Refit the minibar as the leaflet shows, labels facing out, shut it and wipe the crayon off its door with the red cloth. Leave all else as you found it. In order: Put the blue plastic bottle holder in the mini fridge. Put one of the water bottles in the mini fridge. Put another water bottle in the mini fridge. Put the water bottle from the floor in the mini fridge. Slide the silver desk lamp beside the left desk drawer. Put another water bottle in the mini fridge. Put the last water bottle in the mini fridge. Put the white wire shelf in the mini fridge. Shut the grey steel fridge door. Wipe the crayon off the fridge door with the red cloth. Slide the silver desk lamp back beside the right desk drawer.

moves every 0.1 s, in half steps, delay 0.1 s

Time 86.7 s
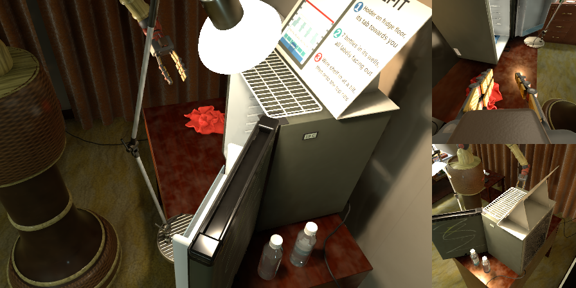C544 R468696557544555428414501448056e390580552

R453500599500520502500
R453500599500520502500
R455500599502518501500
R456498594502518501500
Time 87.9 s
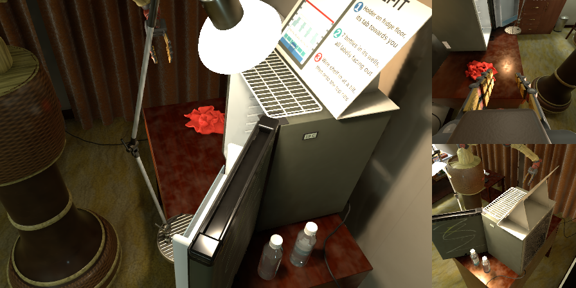C544 R452697592525556421405500470056e386600572

R495498497502492500540
R491502498502482501540
R485502499504472501540
R484506500504466501540
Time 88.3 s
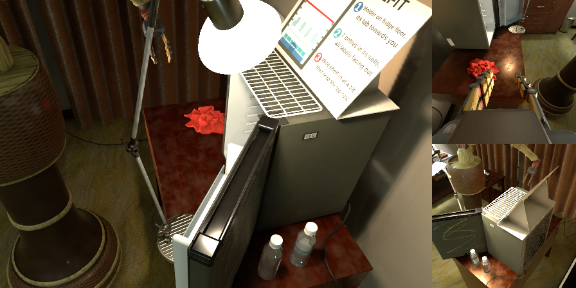C544 R451698592533557425409500459056e383593572

R480506501504462501540
R480508501505462503539
R482508502505462503500
R482508500503462503500
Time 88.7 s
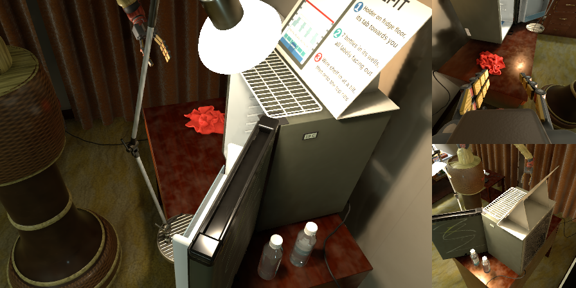C544 R447700593551559438423500436086e376582571

R482510500503462503500
R480508503503462503500
R480508501503462503500
R480508501503462505500
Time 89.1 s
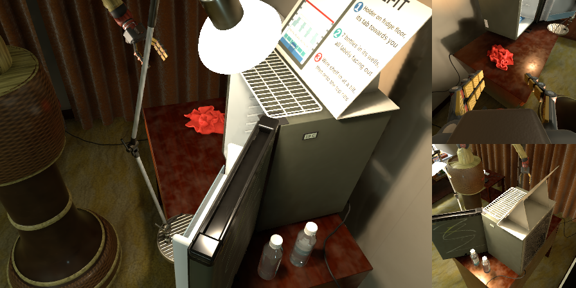C544 R443703594565561455443500418100e371574569

R480508501503462505500
R482508502503462503500
R482508500503462503500
R480508503503462505500
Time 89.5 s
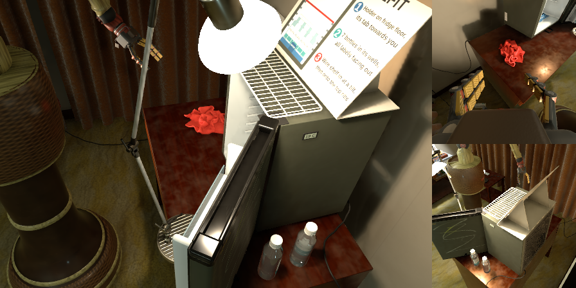C544 R439705595573564475468500405100e367568566

R480508503501462506500
R480508501501462504500
R480508501501462504500
R480508503501460504500
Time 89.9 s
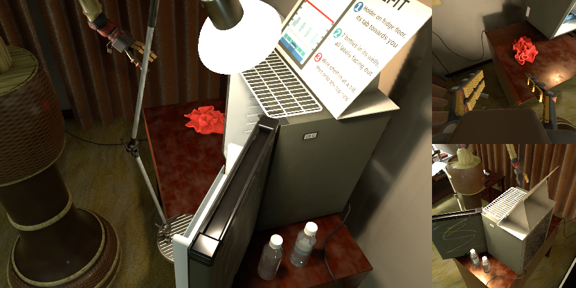C544 R435708597575566496495500400100e365565561

R480510503501460504500
R480510501501462506500
R480510501499462506500
R480508503499462504500
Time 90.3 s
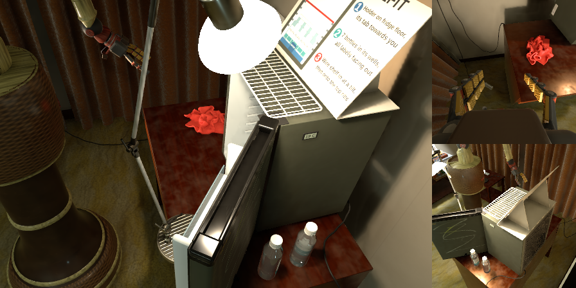C544 R431710598571569516522500402100e366563555

R480508503499462504500
R480508503499460504500
R480508503499460504500
R480508501499462504500
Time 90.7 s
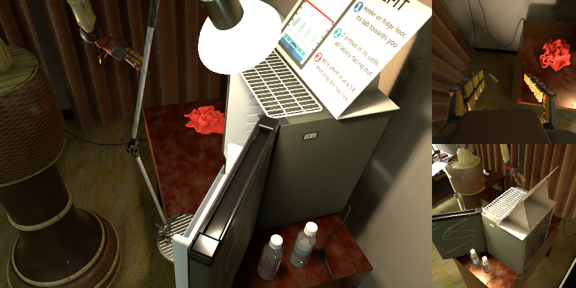C544 R427713599562571533548499412100e368563549

R480508503499462504500
R480508503499462504500
R480508503499462504500
R482506502499464502500
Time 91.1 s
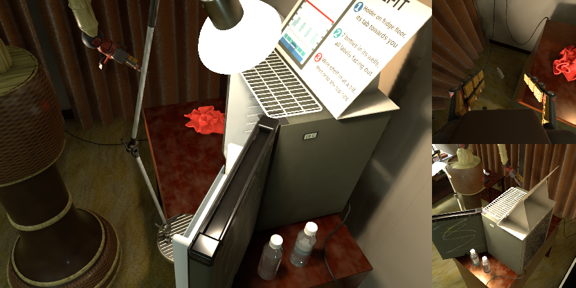C544 R423715600551573546567499426100e371563545

R486504501499470502500
R490502500500478502500
R494500499500488502500
hold
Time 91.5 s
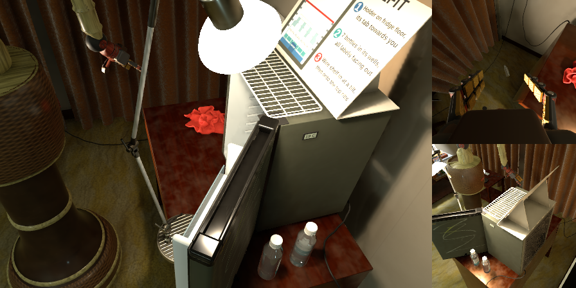C544 R420717600540574554580500441100e375564541

R500496498
hold
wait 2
R501496496
hold
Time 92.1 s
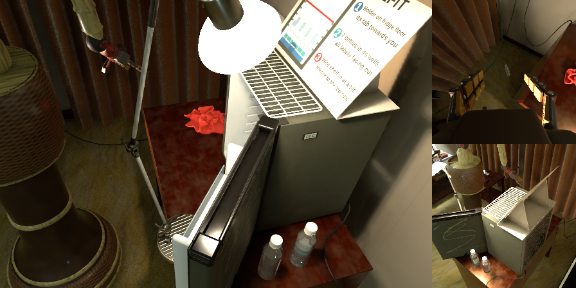C544 R420717601540574554581500441100e375564541

R501496498
hold
hold
hold
B501501499
